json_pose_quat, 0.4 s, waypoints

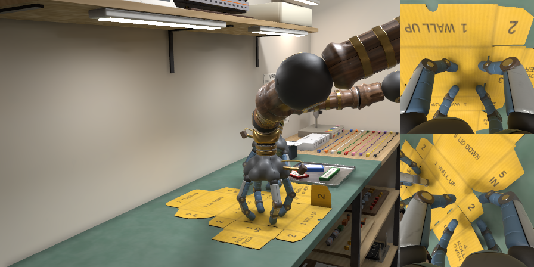R 793 -149 47, 1 50 -87, -1 -87 -50, 79, tips 0 -50 179, 49 0 179, 0 49 179, -49 0 179. L 690 68 19, 0 1 -100, -70 71 1, 73, tips 0 48 178, 43 0 177, 0 -44 177, -44 0 177. Base. Camera 202 1202 472, 52 -84 -17, -85 -53 -3
{"right": {"position": [0.793, -0.149, 0.047], "rotation": [0.258, -0.966, 0.007, -0.001], "gripper": 0.079, "thumb": [0.000, -0.050, 0.179], "index": [0.049, 0.000, 0.179], "middle": [0.000, 0.049, 0.179], "ring": [-0.049, 0.000, 0.179]}, "left": {"position": [0.690, 0.068, 0.019], "rotation": [0.001, -0.379, 0.925, 0.006], "gripper": 0.073, "thumb": [0.000, 0.048, 0.178], "index": [0.043, 0.000, 0.177], "middle": [0.000, -0.044, 0.177], "ring": [-0.044, 0.000, 0.177]}, "base": [0.000, 0.000, 0.000]}

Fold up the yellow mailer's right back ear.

{"right": {"position": [0.793, -0.145, 0.040], "rotation": [0.258, -0.966, 0.007, 0.000], "gripper": 0.080, "index": [0.050, 0.000, 0.179], "middle": [0.000, 0.049, 0.178], "ring": [-0.050, 0.000, 0.179]}, "left": {"position": [0.690, 0.068, 0.009], "rotation": [0.004, -0.377, 0.926, 0.000], "gripper": 0.079, "thumb": [0.000, 0.049, 0.179], "index": [0.049, 0.000, 0.179], "middle": [0.000, -0.049, 0.178], "ring": [-0.049, 0.000, 0.179]}}
